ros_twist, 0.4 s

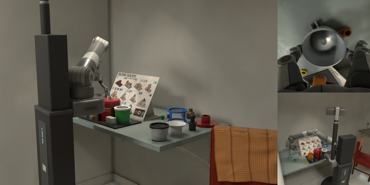R 461 610 825, 0 0 -100, 92 -39 0, 131, tips 0 -79 177, 30 110 169, 0 76 179, -30 113 166. Base. Camera -757 -1759 1317, 55 82 -17, 83 -56 -1

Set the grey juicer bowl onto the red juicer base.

twist: {linear: {x: 0.001, y: 0.000, z: 0.018}, angular: {x: 0.00, y: 0.00, z: 0.00}}
gripper: {position: 0.116}
thumb: {thumb_x: 0.000, thumb_y: 0.000, thumb_z: 0.000}
index: {index_x: 0.000, index_y: -0.013, index_z: 0.007}
middle: {middle_x: 0.000, middle_y: 0.000, middle_z: 0.000}
ring: {ring_x: 0.000, ring_y: -0.025, ring_z: 0.012}
cmd_vel: {linear: {x: 0.000, y: 0.000}, angular: {z: 0.000}}
